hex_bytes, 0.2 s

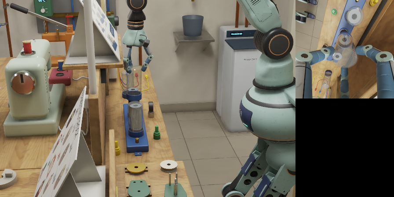R -58 512 1592, -5 100 0, -100 -5 5, 51, tips 0 -33 146, 29 17 146, -30 17 146. Base. Camera 747, -1 37 93, 100 2 0

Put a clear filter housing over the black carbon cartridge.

7FF7F7907800800800BDB8008008008127F880A8068117FF800800800
